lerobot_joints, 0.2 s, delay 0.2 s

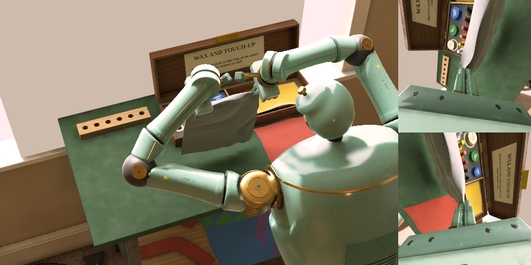R joints 143 -4 -78 92 138 -127 52, 472 94 1048, 51 0 -86, 86 0 51, 3. L joints 131 66 -62 126 152 -139 23, 475 297 1049, 50 0 -87, -87 1 -50, 2. Torso joints 129. Base. Camera -755 707 2272, 66 -23 -72, -34 -94 -2
{"right_j1.pos": 143.0, "right_j2.pos": -4.2, "right_j3.pos": -77.7, "right_j4.pos": 91.8, "right_j5.pos": 138.0, "right_j6.pos": -127.4, "right_j7.pos": 51.9, "right_grip.pos": 2, "left_j1.pos": 130.7, "left_j2.pos": 66.3, "left_j3.pos": -61.7, "left_j4.pos": 125.9, "left_j5.pos": 151.8, "left_j6.pos": -138.9, "left_j7.pos": 22.7, "left_grip.pos": 2, "t1.pos": 129.1, "forward.pos": 0.0, "left.pos": 0.0, "turn_left.pos": 0.0}

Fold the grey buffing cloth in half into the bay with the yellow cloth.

{"right_j1.pos": 142.7, "right_j2.pos": 3.4, "right_j3.pos": -77.6, "right_j4.pos": 98.3, "right_j5.pos": 138.5, "right_j6.pos": -127.5, "right_j7.pos": 50.7, "right_grip.pos": 3, "left_j1.pos": 134.2, "left_j2.pos": 59.3, "left_j3.pos": -66.5, "left_j4.pos": 125.6, "left_j5.pos": 147.9, "left_j6.pos": -135.2, "left_j7.pos": 26.7, "left_grip.pos": 5, "t1.pos": 130.7, "forward.pos": 0.0, "left.pos": -0.1, "turn_left.pos": 0.0}
